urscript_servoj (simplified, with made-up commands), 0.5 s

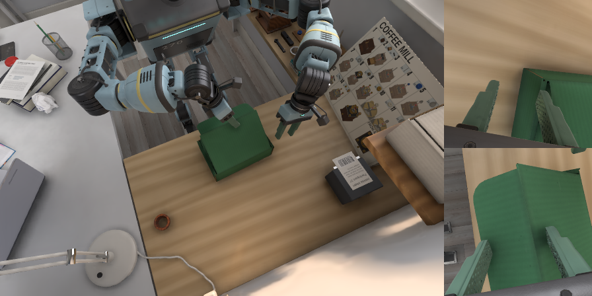R joints 136 20 -87 90 101 -73 -24, 560 15 157, 11 38 -92, 99 5 14, 64. L joints 136 32 -98 71 107 -71 38, 675 166 107, 17 -31 -94, -2 -95 31, 45. Torso joints 262. Base. Camera 934 -140 816, -39 11 -91, 41 91 -6
right: servoj([2.3747, 0.3569, -1.5172, 1.5641, 1.7672, -1.2788, -0.4261])
right: rq_move(106)
left: servoj([2.3665, 0.5527, -1.7043, 1.2446, 1.8646, -1.2454, 0.6667])
left: rq_move(151)
set_torso([0.262])
set_base([0.000, 0.000, 0.0000])

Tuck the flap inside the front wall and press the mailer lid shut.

right: servoj([2.3746, 0.3568, -1.5177, 1.5644, 1.7654, -1.2779, -0.4266])
left: servoj([2.2413, 0.1901, -1.6388, 0.6366, 1.9641, -1.3930, 0.4514])
left: rq_move(61)
